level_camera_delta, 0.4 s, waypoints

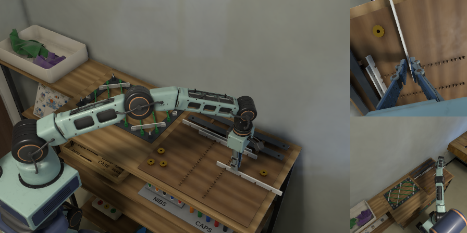R 229 1086 918, -1 100 0, -56 0 -83, 12. Base. Camera 1147, 0 67 74, 100 0 0

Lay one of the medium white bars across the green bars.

R501520500500500500500 B500500500
